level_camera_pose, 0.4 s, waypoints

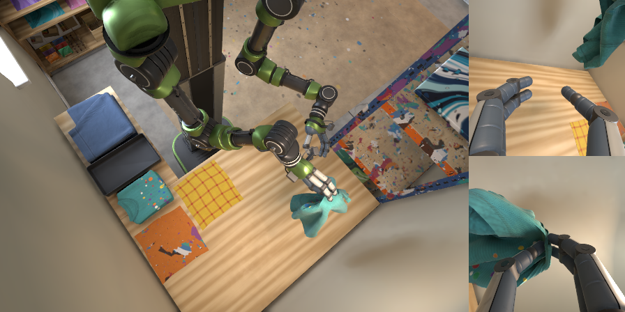R 340 824 143, 75 14 -64, 10 -99 -9, 1, tips 0 -10 146, 12 8 148, -12 8 148. L 410 1071 346, 14 46 -88, -89 -34 -32, 45, tips 0 32 145, 12 -31 147, -12 -31 147. Base. Camera 1399, 7 95 30, 100 -7 0
R585706286575514436510401491001t500500500i500500500m500500500 L603768336514546412411466468045t500500500i500500500m500500500 B500500500

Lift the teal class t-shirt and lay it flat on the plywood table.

R591704284575514436510401491000t500528484i500476488m500476488 L597765326520532407405484474045
